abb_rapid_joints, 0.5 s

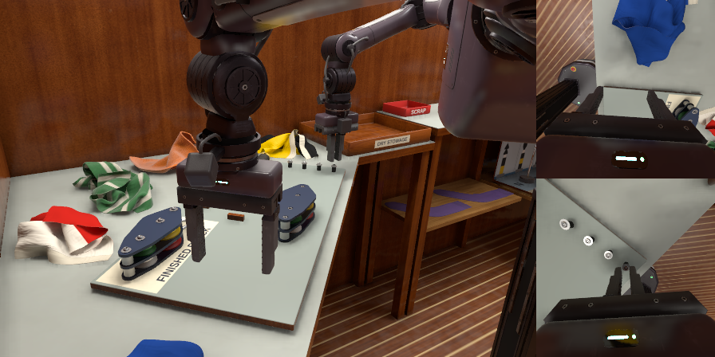R joints 106 77 -126 122 -70 -8 0, 352 -327 61, 0 0 -100, -73 -69 0, 13. L joints 122 76 -126 120 -82 4 42, 385 346 147, 0 0 -100, 100 1 0, 79. Torso joints 731. Base. Camera 223 736 416, 27 -89 -37, -96 -29 0
T_ROB_R: MoveAbsJ [105.7,76.8,-126.1,122.2,-70.2,-7.9,-0.5], vmax, fine, tool0;
T_ROB_R: g_MoveTo 13.5;
T_ROB_L: MoveAbsJ [122.4,76.1,-126.3,119.6,-82.0,4.0,41.9], vmax, fine, tool0;
T_ROB_L: g_MoveTo 79.2;
Set_torso [730.7];
Set_base [0.0,0.0,0.0];

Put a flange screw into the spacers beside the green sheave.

T_ROB_R: MoveAbsJ [99.2,76.3,-122.4,120.5,-68.3,-9.8,-1.7], vmax, fine, tool0;
T_ROB_L: MoveAbsJ [122.3,76.1,-126.3,119.6,-81.9,3.9,41.9], vmax, fine, tool0;
Set_torso [731.7];
Set_base [-0.1,0.0,0.0];
